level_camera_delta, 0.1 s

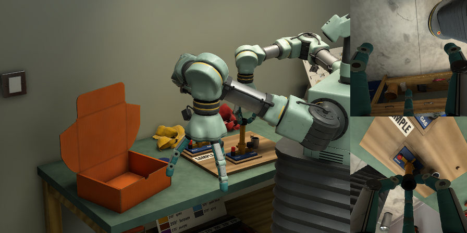R 259 743 2060, 0 100 0, 66 0 75, 25, tips 0 -20 146, 19 11 146, -17 10 146. L 72 578 1241, 0 100 0, 53 0 85, 142, tips 0 82 147, 71 -41 147, -71 -41 147. Base. Camera 913, 0 33 94, 100 0 0

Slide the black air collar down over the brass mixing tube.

R500524500500500500485t500510496i487492494m514492493 L500500500 B500500500
